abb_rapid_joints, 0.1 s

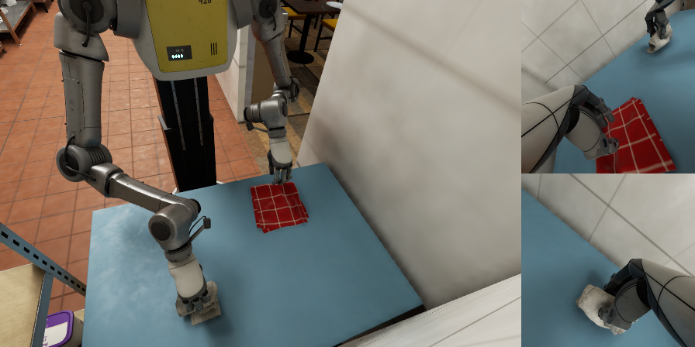R joints 20 25 -38 91 2 -62 50, 653 -207 905, 6 1 -100, 100 -5 6, 12, tips 16 35 134, 25 63 135, 7 63 135, -12 60 132. L joints -2 30 -45 133 -7 -82 45, 418 160 973, 0 0 -100, -99 14 0, 28, tips 15 -28 134, 25 -73 136, 7 -73 135, -11 -73 132. Torso joints 930. Base. Camera 872 -219 1642, -54 38 -75, 48 87 10
T_ROB_R: MoveAbsJ [19.6,25.0,-37.7,91.0,1.8,-61.7,50.3], vmax, fine, tool0;
T_ROB_R: g_MoveTo 11.8;
T_ROB_R: Set_thumb [16.0,34.8,133.8];
T_ROB_R: Set_index [25.1,62.9,135.0];
T_ROB_R: Set_middle [6.6,62.6,135.0];
T_ROB_R: Set_ring [-11.6,59.6,131.8];
T_ROB_L: MoveAbsJ [-2.4,29.9,-45.2,133.1,-6.9,-82.1,45.1], vmax, fine, tool0;
T_ROB_L: g_MoveTo 28.3;
T_ROB_L: Set_thumb [14.9,-28.1,133.7];
T_ROB_L: Set_index [25.2,-72.5,135.5];
T_ROB_L: Set_middle [6.6,-72.6,135.3];
T_ROB_L: Set_ring [-11.4,-72.8,131.6];
Set_torso [930.1];
Set_base [0.0,0.0,0.0];

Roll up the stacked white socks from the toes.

T_ROB_R: MoveAbsJ [27.5,25.0,-37.1,85.5,15.1,-69.3,45.0], vmax, fine, tool0;
T_ROB_R: g_MoveTo 0.0;
T_ROB_R: Set_thumb [17.0,49.9,129.2];
T_ROB_R: Set_index [23.9,55.8,132.6];
T_ROB_R: Set_middle [6.6,56.7,133.0];
T_ROB_R: Set_ring [-11.6,58.4,131.4];
T_ROB_L: MoveAbsJ [-2.4,29.9,-45.2,133.0,-6.9,-82.0,45.1], vmax, fine, tool0;
T_ROB_L: g_MoveTo 28.7;
T_ROB_L: Set_thumb [14.7,-28.4,133.8];
T_ROB_L: Set_index [25.3,-73.1,135.6];
T_ROB_L: Set_middle [6.6,-72.7,135.4];
Set_base [0.0,-0.1,0.0];
